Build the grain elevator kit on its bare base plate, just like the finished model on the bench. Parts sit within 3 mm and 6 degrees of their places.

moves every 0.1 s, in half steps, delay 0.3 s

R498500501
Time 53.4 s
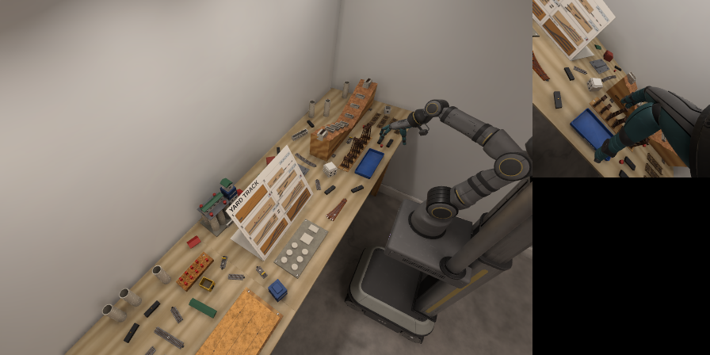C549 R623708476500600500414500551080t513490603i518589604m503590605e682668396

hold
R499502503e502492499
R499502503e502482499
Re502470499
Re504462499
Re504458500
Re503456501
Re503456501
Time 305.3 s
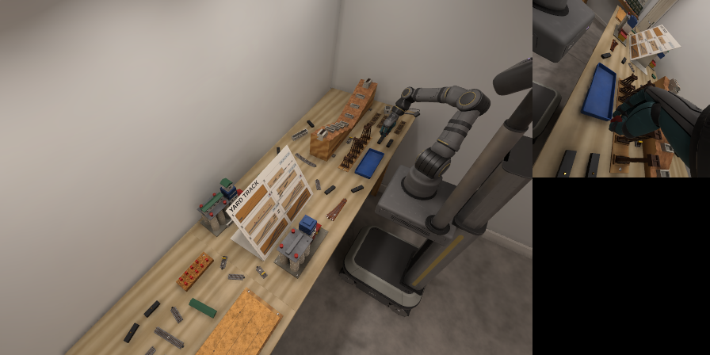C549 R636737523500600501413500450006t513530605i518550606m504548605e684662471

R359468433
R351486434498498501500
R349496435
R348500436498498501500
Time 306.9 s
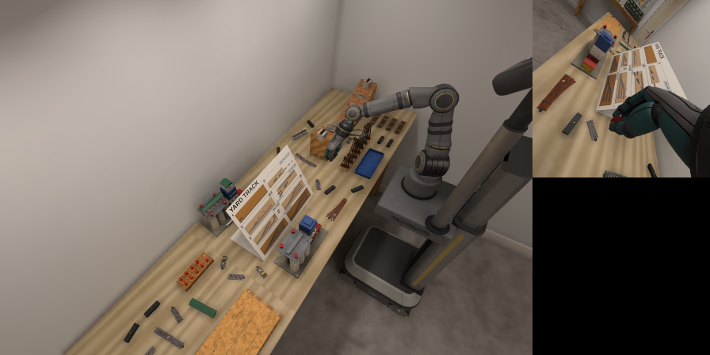C549 R555724461501600501416501446006t513530605i518550606m504547605e647649463

R453498347
R457500347499498503500
R467500346499496503500
R480500350500494500500
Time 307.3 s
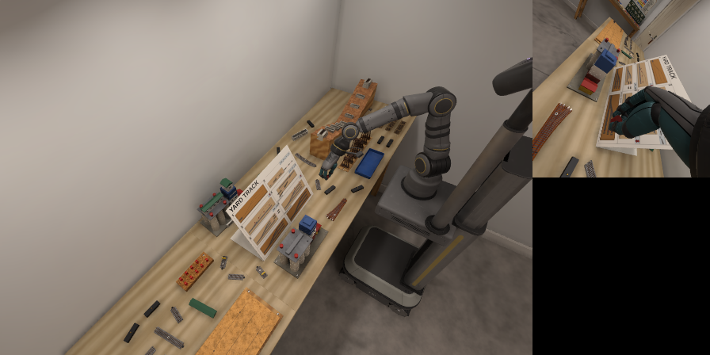C549 R546724434501600500416501445006t513530605i518550606m504547605e639649457

R492498377500494500500
R500498410
R503498452
hold
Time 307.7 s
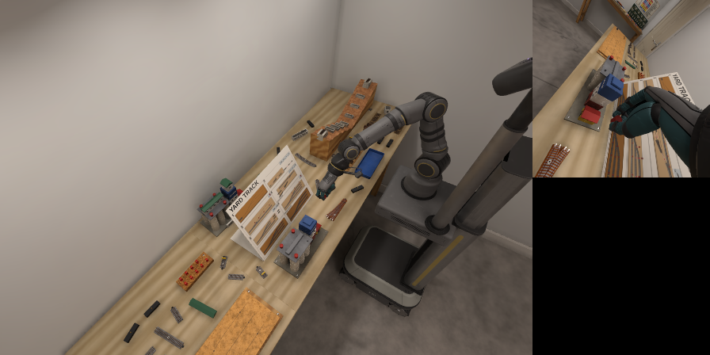C549 R541724408501600501418501443006t513530605i518550606m504547605e630650452

hold
hold
hold
R501500502
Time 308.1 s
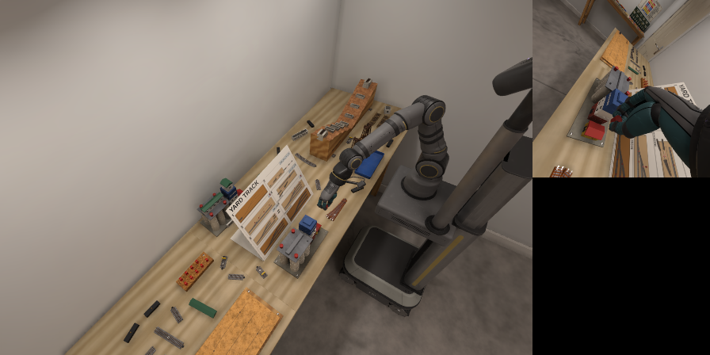C549 R542724402500600500418500442006t513530605i518550606m504547605e629651449

B504500500
B516499500
B529498499
B533498499
B524498499
hold
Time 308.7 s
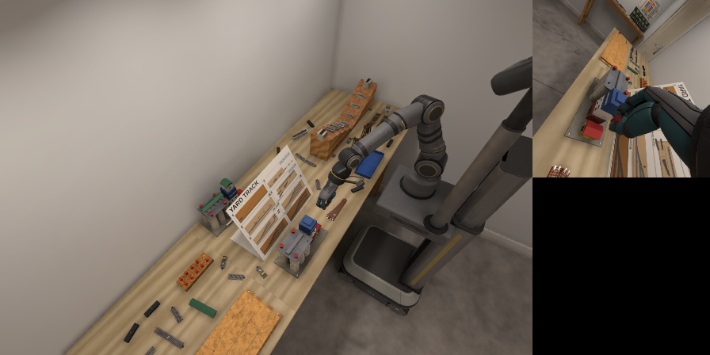C549 R538724405500600500418500442006t513530605i518550606m504547605e624651453

hold
hold
hold
hold
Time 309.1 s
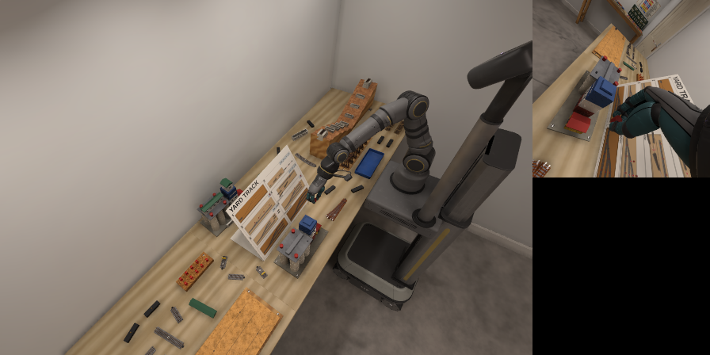C549 R532724410500600500418500442006t513530605i518550606m504547605e620651457

Rt502506498i500495498
hold
hold
R495498487
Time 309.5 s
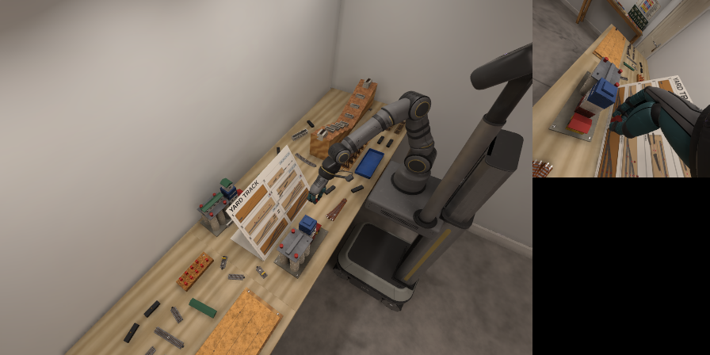C549 R533724410500600500418500442006t513530605i518550606m504547605e620651457

R489498466499498503500
R478498429499496503500
R469500401500494504500
R462500377500494504500
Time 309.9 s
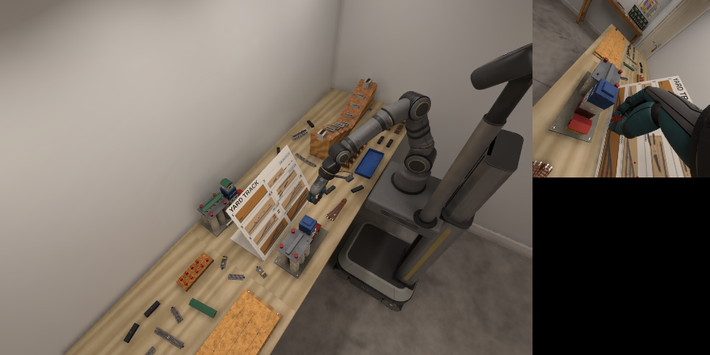C549 R532724408500600500418500442005t514530605i518550605m504547605e619651457

R461504369500494506500
R464518377498494507500
R469534396498494507500
R480546435
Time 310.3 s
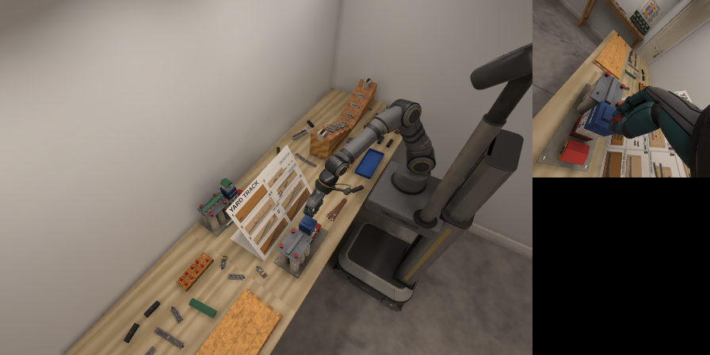C549 R526724388498600500420498439005t514530605i518550605m504547605e608656449

R491546471t500506499i499496499
R498532494
hold
hold
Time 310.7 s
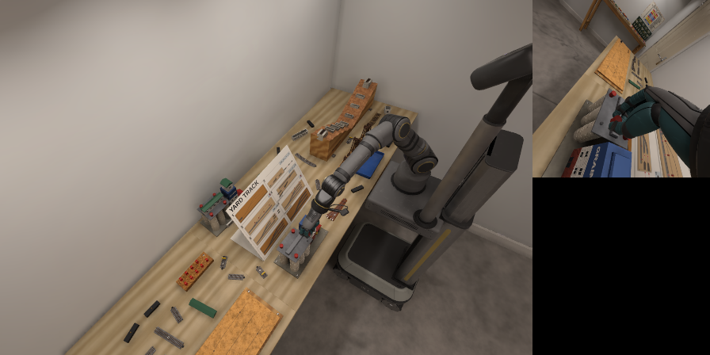C549 R521731374495600499422496437006t514530605i518550605m504547605e601663441

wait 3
R501498504
hold
R501496504
hold
hold
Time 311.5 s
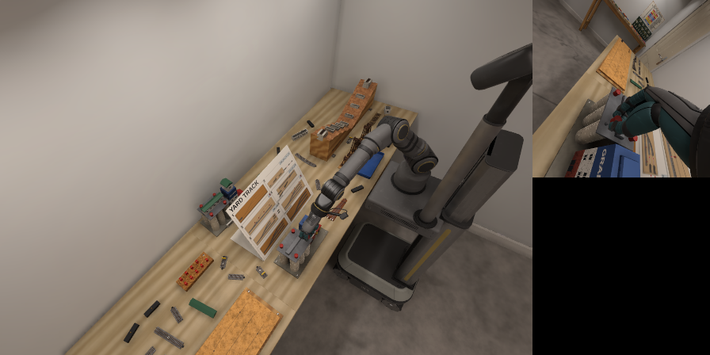C549 R522733374495600499422496437006t514530605i518550606m504547605e600663441

hold
R499508503493502494500
R496516501488504492500
R496522501488504492500
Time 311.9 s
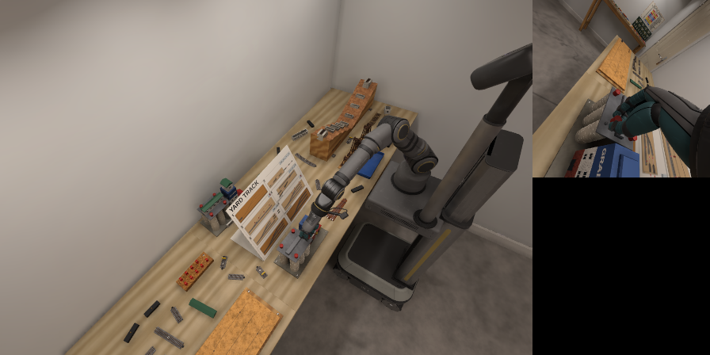C549 R522733374495600499422496437006t514530605i518550606m504547605e600663441

R498520501
R501518502
R501516504t499506498
hold
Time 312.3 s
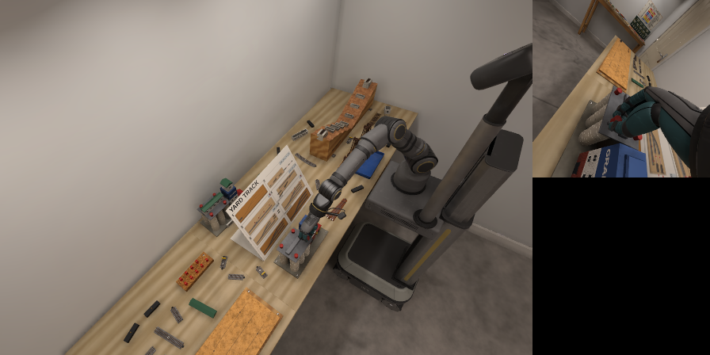C549 R521736374499600494421495439006t514530605i518550606m504547605e598665442

R501504502
hold
hold
Rt500505499i500497499m500499499
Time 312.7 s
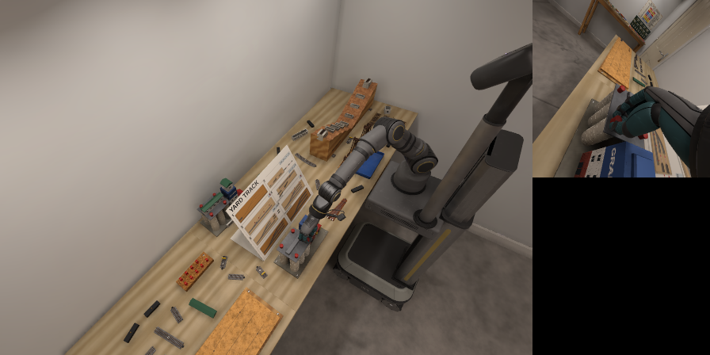C549 R521738374499600494421495439006t513530605i518550605m504547605e598665442

Rt500502500i500499500
Rt500499500i500501500m500501500
Ri500501500m500501500
Rt500498500i500502500m500502500
Rt500497500i500503500m500503500
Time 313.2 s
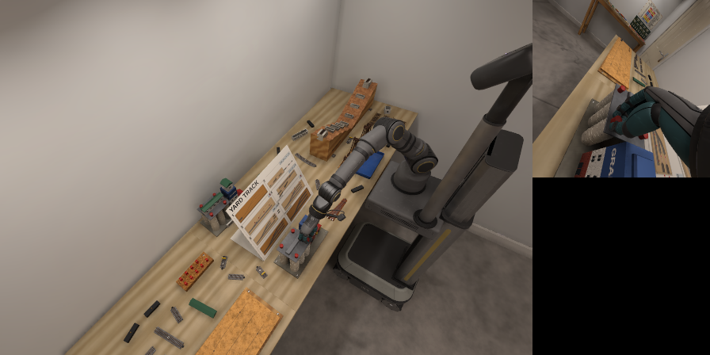C549 R521738374499600494421495439007t513530605i518550606m504548605e598665442

Rt500493500i500506500m500507500
Rt500491499m500507500
Rt500492499i500503500
Rt500494499
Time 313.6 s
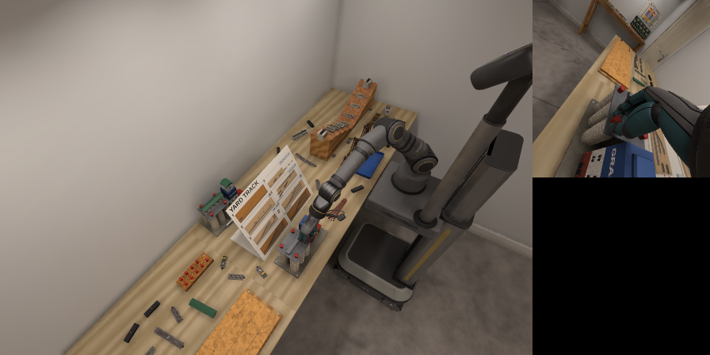C549 R521738374499600494421495439011t512528605i518553606m504550605e598665442

R501496502t500499500
R501478502t500502501
R500452506t500499501i500504500m500504500
R500414517500504500500t500495500i500507500m500508500
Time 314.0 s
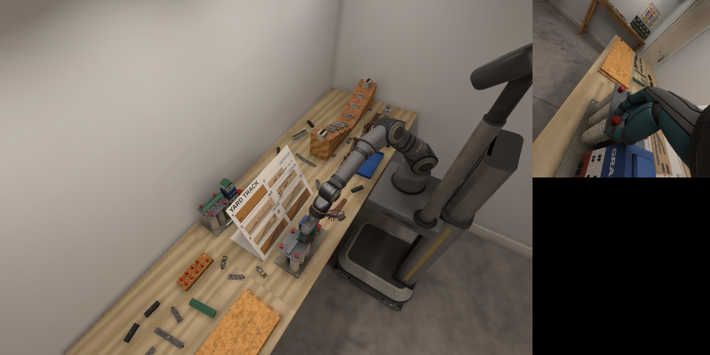C549 R521738374499600494421495439025t512519604i518557606m504557605e598665442

R501390538499508498500m500507500
R503402582496518495500
R505434626493528494500
R506462658492536495500
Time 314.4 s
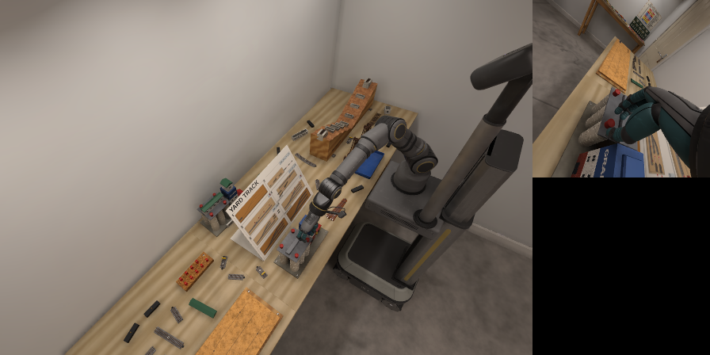C549 R521729375499600494420495440031t512517605i518562606m504562605e601662444

R505472667492538495500
R506476669492540495500
R505476667491538493500
R508476668490538495500
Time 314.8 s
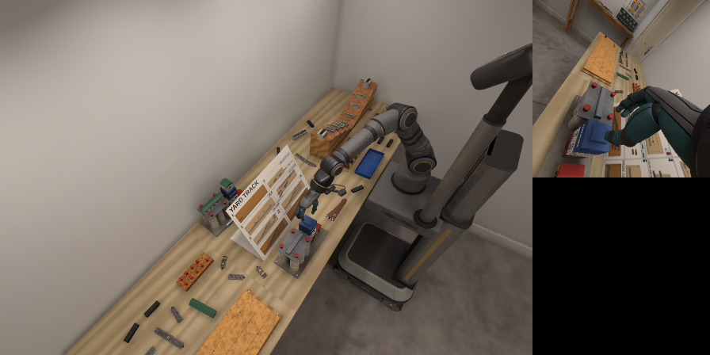C549 R522717396500599490411495454036t512515604i518564606m504564605e613654453

R506476669490538495500
R506476669490540497500
R506476669490540497500
R508476668490538497500
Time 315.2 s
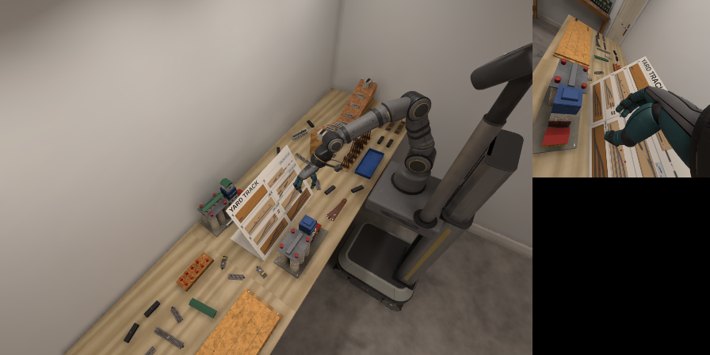C549 R523713425500599483403496476036t512515604i518564606m504564605e623649458

R508476668490538497500
R508476668491538499500
R507476666491538499500
R507478666489538500500
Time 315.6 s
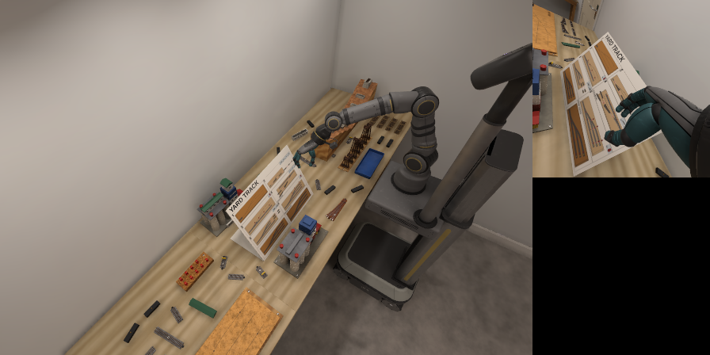C549 R524709454497597478400497500036t512515604i518564606m504564605e628648460

R508482668489540500500
R508494668490540502500
R509512665491540504500
R507538660491540504500e487532567
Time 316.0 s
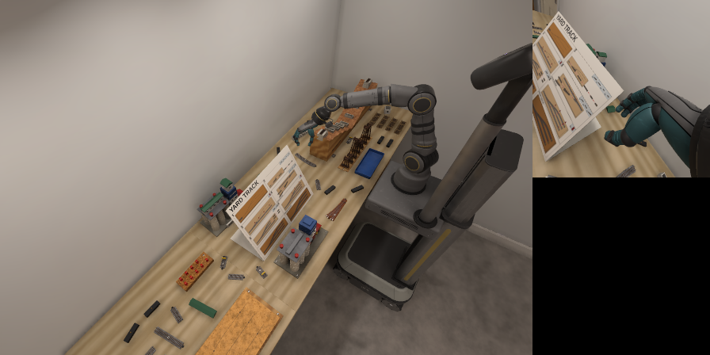C549 R525705482492596473403498523036t512515604i518564606m504564605e627650467

R507560654491540504500
R507582643491538505500
R508596634493538505500
R507606628493536505500
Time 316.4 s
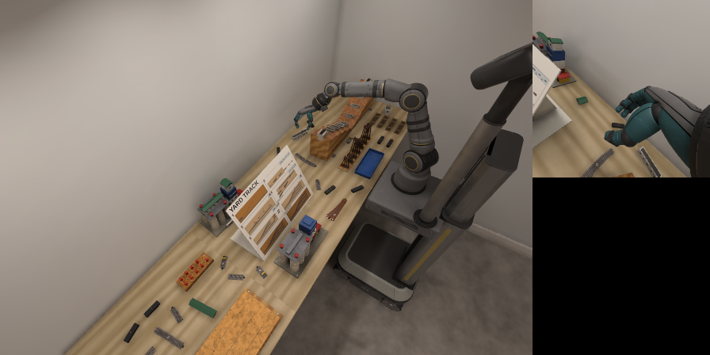C549 R526708511484594470411499545036t512515604i518564606m504564605e625655478

R507610626493536505500
R507610626494536507500
R507610626494536507500
R505608622494536507500
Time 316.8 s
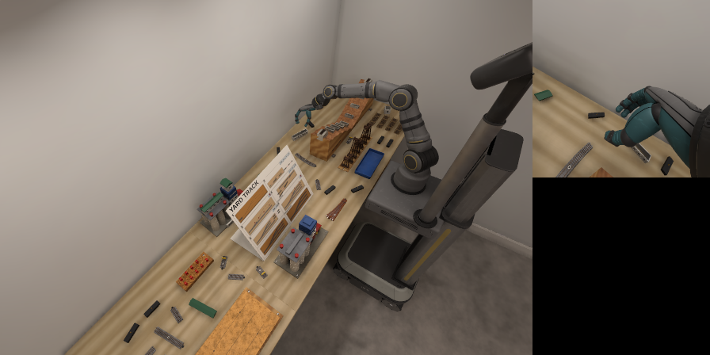C549 R527724534475592469423500564036t512515604i518564606m504564605e621665489

R504606612496532506500
R502592580498524505500
R502574544500514504500
R499544515
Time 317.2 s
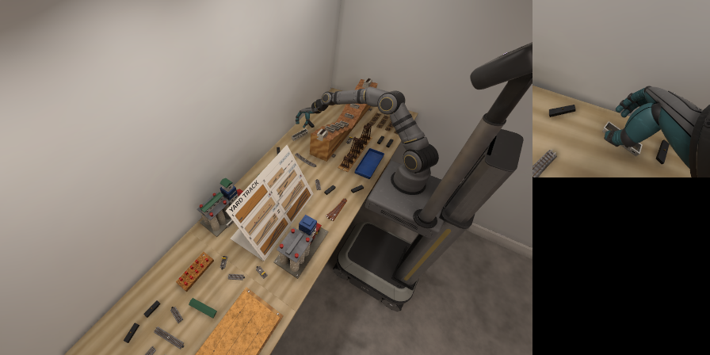C549 R528743556465589472438501579036t512515604i518564606m504564605e616680500

hold
hold
hold
hold
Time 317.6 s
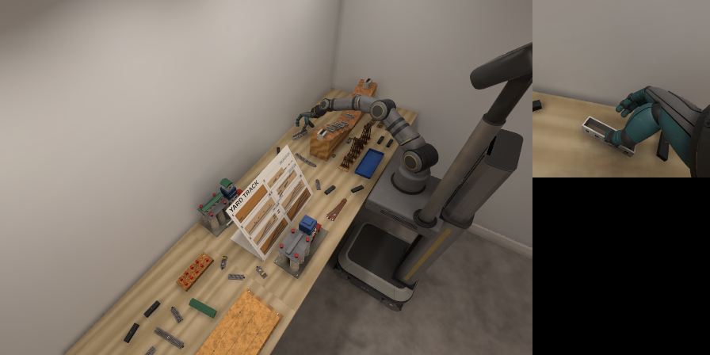C549 R528755564461588474445500584036t512515604i518564606m504564605e614688503

hold
hold
R499500498
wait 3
R501510497500498500500
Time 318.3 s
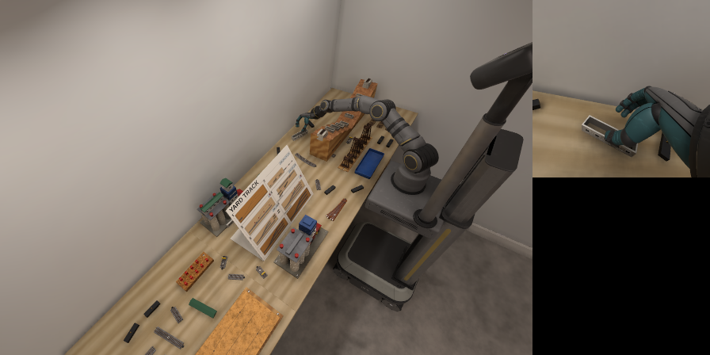C549 R528755564461588474445500584036t512515604i518564606m504564605e614688503

R501524497
R501544497500496500500
R500556500t500503500i500496500m500497500
R500556500t500505500i500494500m500495500
R500544500i500494500m500495500
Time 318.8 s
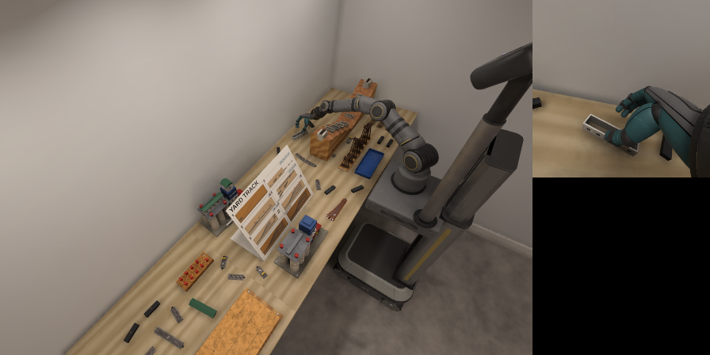C549 R528758563461588474445500583036t512515604i518564606m504564605e614690504

R502524499t500504500i500493500m500495500
R502510499t500504500i500493500m500495500
Rt500504500i500493500m500495500
Rt500499500i500498499m500495500
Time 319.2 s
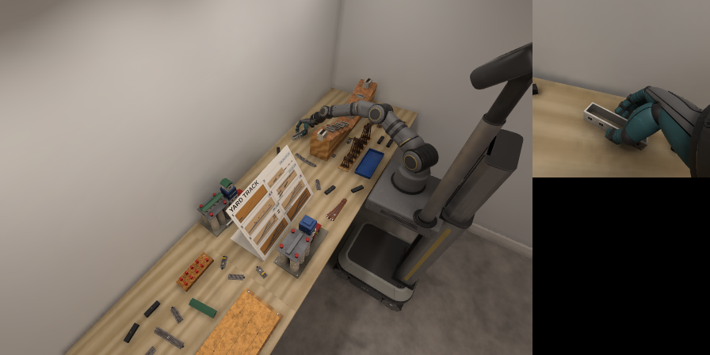C549 R528767563461588473444500583027t512519604i518558606m504560605e614695505

Rm500494500
Rt500503500i499496499m500499500
Rt501509498i499493499m500500499
R500498500t501513497i499491498m500500498
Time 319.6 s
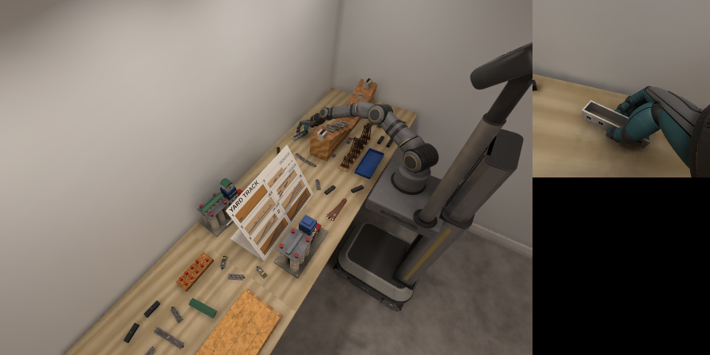C549 R528768563461588473444500583022t512519605i518554606m504554606e614695505

R500484500t501514497m500498499
R500466500t501512497i500491497m500497499
R500452500i500490497
R500452500
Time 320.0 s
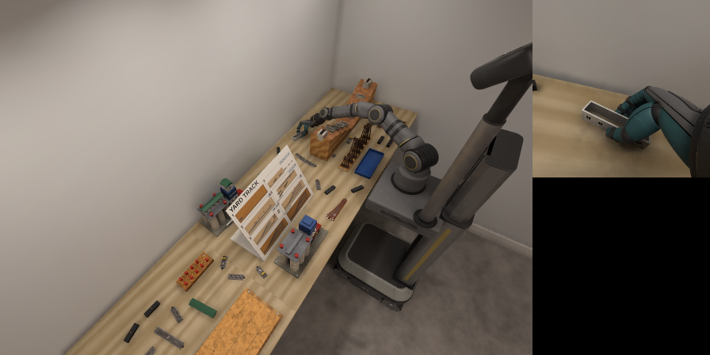C549 R528767563461588473444500583020t512521604i518552606m504554605e614695505

R500464500
hold
hold
hold
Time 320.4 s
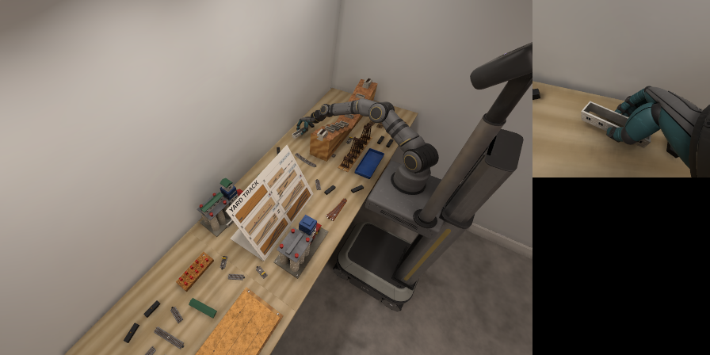C549 R528760563461588474444500583019t512521604i518552606m503554605e614690504

R498478484500498500500
R498452467
R496420444500496500500
R495402429
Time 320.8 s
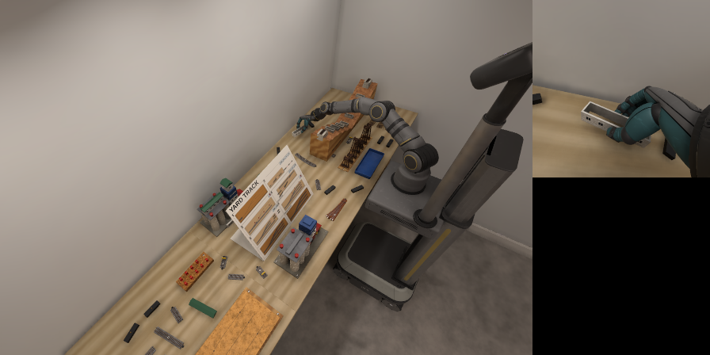C549 R528759563461588474444500583019t512521604i518552606m503554605e614689503

R492386416498496501500
R491376407498496501500
R489370404497494499500
R491366403499494498500
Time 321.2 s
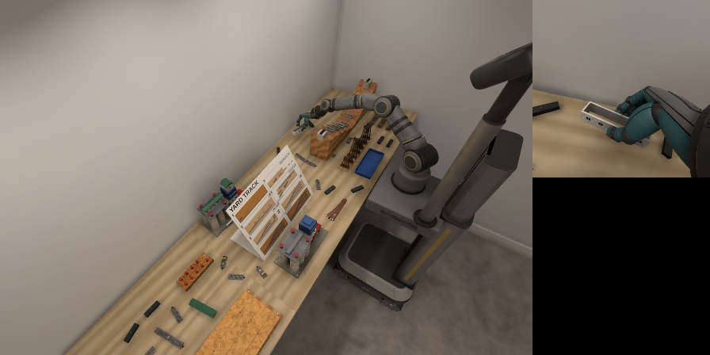C549 R527745554462588473442500582019t512521604i518552606m503554605e617674496

R491366403499494498500
R491366403
R489368404498496501500
R489370402498494501500
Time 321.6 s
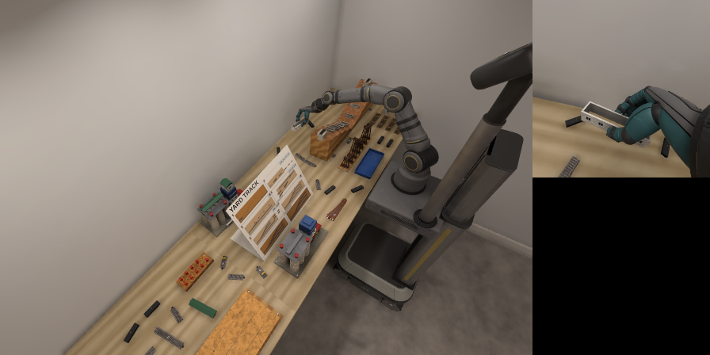C549 R525723537462588471440500580019t512521604i518552606m503554605e620660482

R488376395498494501500
R489388386499494498500
R487418368497494499500
R486452354498494501500
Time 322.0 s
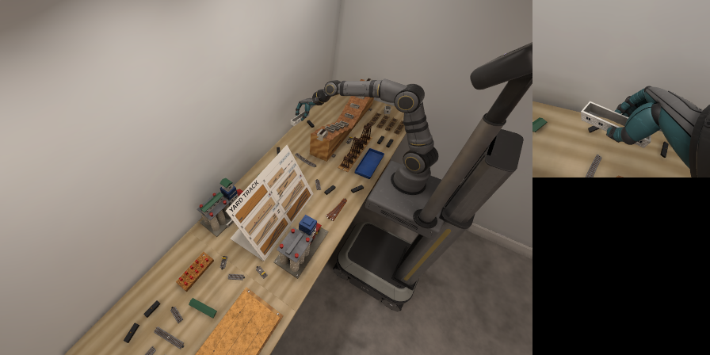C549 R524700519463588470438500578019t512521604i518552606m503554605e624652469

R485492346498492501500
R485520346
R485540346499494498500
R485548346499494498500
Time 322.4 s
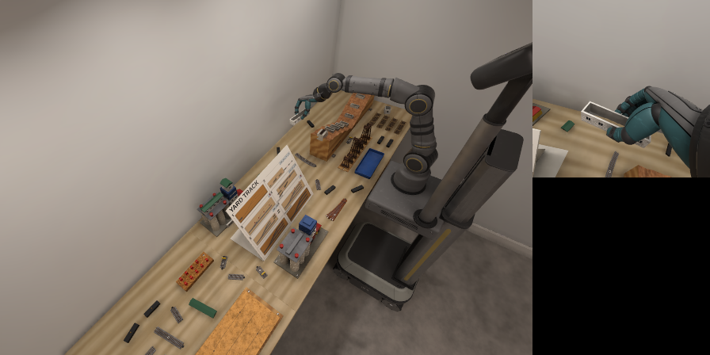C549 R521687496464588468435501576019t512521604i518552606m503554605e629648459

R485550346498492501500
R485550347498492501500
R485552347498494501500
R485552347497494499500
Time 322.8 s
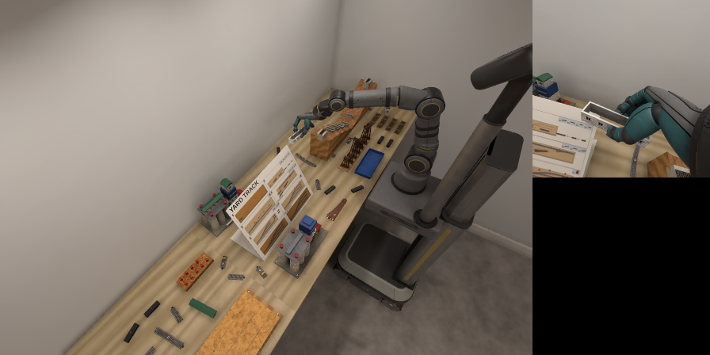C549 R518694469466588467432501574019t512521604i518552606m503554605e631647453

R485550346498494501500
R485550347498494501500
R483550348498494501500
R483550348498494501500
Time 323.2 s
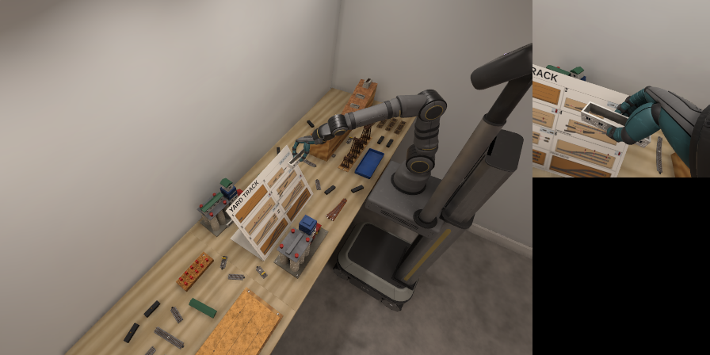C549 R516703442467588465429502571019t512521604i518552606m503554605e627648450

R485550347498494501500
R485550347498494501500
R485550347498494501500
R484550350498494501500
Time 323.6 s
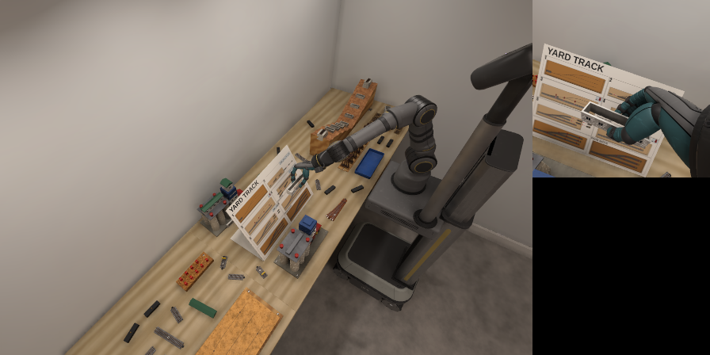C549 R513712415468588463427502568019t512521604i518552606m503554605e616652446

R486552354498494501500e432566434
R487552364498494501500t502511497i499489496m500498499e440572433
R491554403e456560446
R497552446
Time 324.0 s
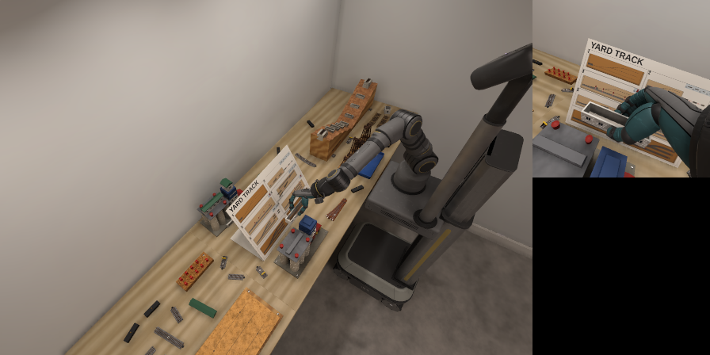C549 R510721388470587462424503565019t512521604i518552606m503554605e604661435

R500536483
hold
hold
hold
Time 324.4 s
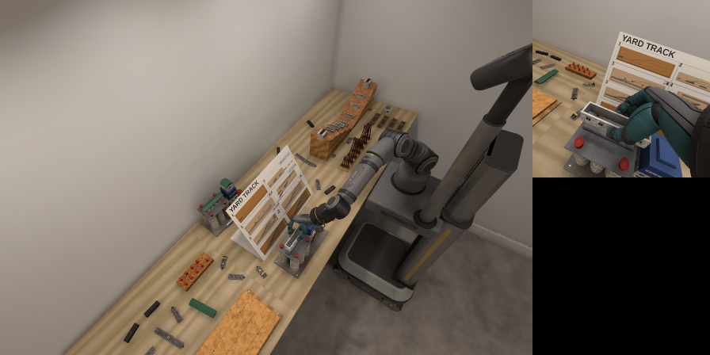C549 R509730371471587461423503564019t512520604i518551605m503554605e598669428

hold
hold
hold
R500498506
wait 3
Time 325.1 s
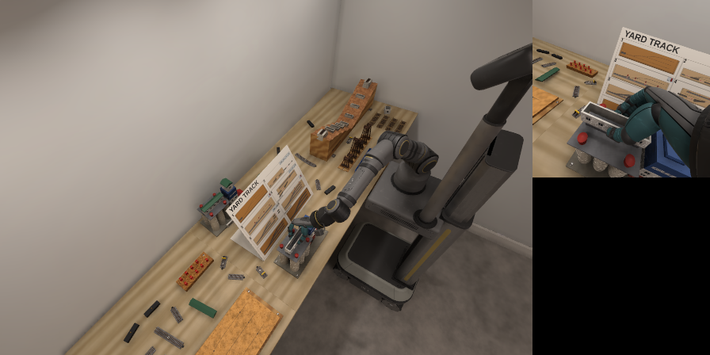C549 R509731371471587460423503564019t512520604i518551605m503554605e598669428

Rt503512498m500499500
hold
R499500503
R496508501502500499500
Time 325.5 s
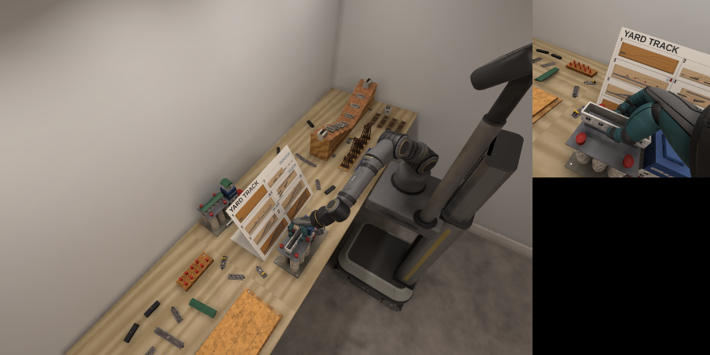C549 R509731372471587460423503564019t512520604i518551605m503554605e598669428

R496518501
R496522501
R499522503
R501522502
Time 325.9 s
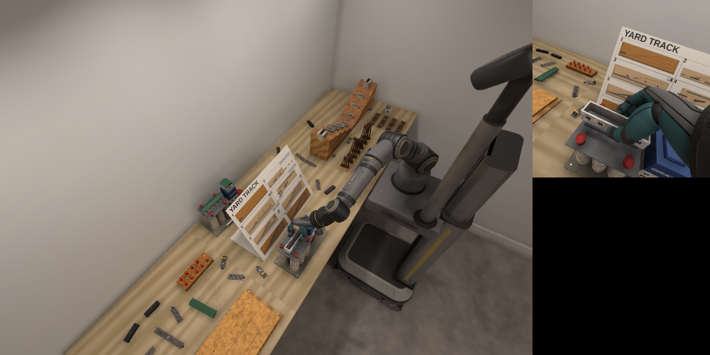C549 R508733372471587461423503564020t513520605i518551605m503554605e598670428

R501522502
hold
hold
R501504504500502500500
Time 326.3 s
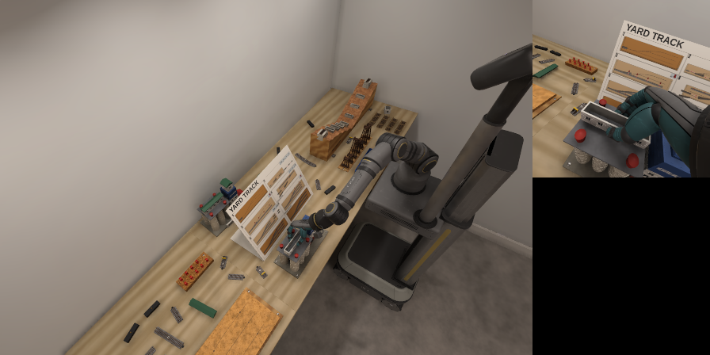C549 R508737371471587461423503564020t513520605i518551605m503554605e597671427

hold
hold
R499504503500500500500
hold
Rt501512497
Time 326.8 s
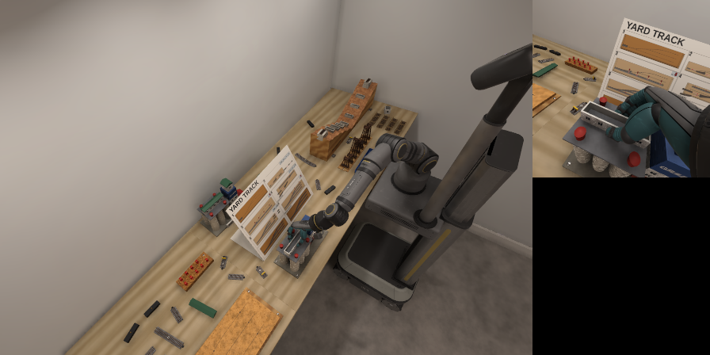C549 R508737371470587461423502564019t513520605i518551605m504554605e597671426

Rt500509498i499493498m500500501
Rt500503499i500498499m500500501
Rt500499500i500501500m500501500
Ri500501500m500502500
Rt500499500i500502500m500503500
